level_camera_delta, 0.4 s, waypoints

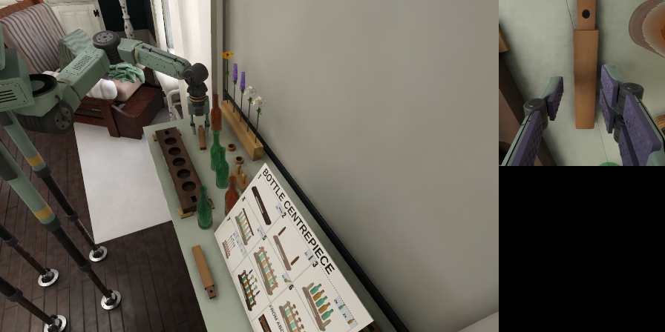R -160 732 950, 0 100 0, 98 0 19, 39. Base. Camera 781, 4 70 71, 100 -6 0

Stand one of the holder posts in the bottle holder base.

R504523504500499501500
